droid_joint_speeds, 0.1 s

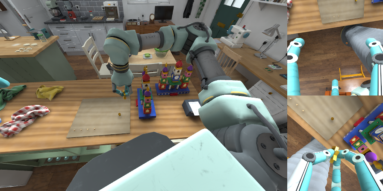R joints 102 30 -91 116 -114 106 -32, 430 -88 305, 4 5 -100, -11 -99 -6, 2, tips 0 -10 145, 5 7 145, -4 7 144. L joints 136 49 -94 104 -109 144 -85, 371 261 532, 0 0 -100, 0 -100 0, 142, tips 0 82 147, 71 -41 147, -71 -41 147. Torso joints 500. Base. Head -26 49. Camera 96 -33 671, 58 -28 -76, -44 -90 0

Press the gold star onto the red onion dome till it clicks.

[0.34, 0.23, 0.03, -0.19, 0.15, 0.34, 0.13, 0.62, 0.000, 0.000, 0.000, 0.000, 0.000, 0.000, 0.000, 0.000, 0.000, 0.00, 0.00, 0.00, 0.00, 0.00, 0.00, 0.00, 0.00, 0.000, 0.000, 0.000, 0.000, 0.000, 0.000, 0.000, 0.000, 0.000, 0.000, 0.000, 0.000, 0.00, 0.00, 0.00]
